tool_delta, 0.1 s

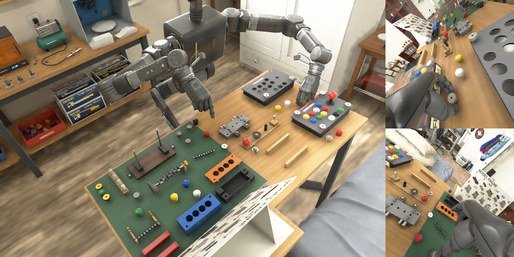R -33 741 854, 1 100 0, 63 0 -77, 72, tips 15 -12 123, 15 105 124, 6 44 74, -10 40 66, -21 39 59. L 442 918 1063, 0 100 0, 57 0 82, 32, tips 15 -23 125, 24 -70 126, 6 -71 126, -10 -40 66, -22 -40 59. Base. Camera 1735, -7 70 71, 99 10 0

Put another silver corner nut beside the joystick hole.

R500500500500500500499t500500500i500500500m500499500r500500500l500500500 L500500501500500500497t500497500i500503500m500503500r500500500l500500499 B500500500
